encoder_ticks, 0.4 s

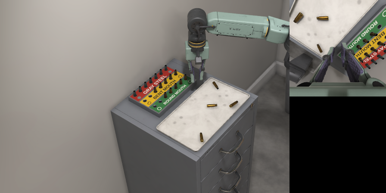R joints 58 96 -79 95 -81 99 -93, 747 -83 867, 1 4 -100, 75 66 3, 19. Torso joints 577. Base. Camera -59 950 1998, 54 -50 -68, -74 -66 -10
2704,3143,1152,3124,1124,3174,991,19,577,0,0,2048

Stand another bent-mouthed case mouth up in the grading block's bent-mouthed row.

2835,3152,1131,3233,1132,3158,756,19,578,0,0,2048
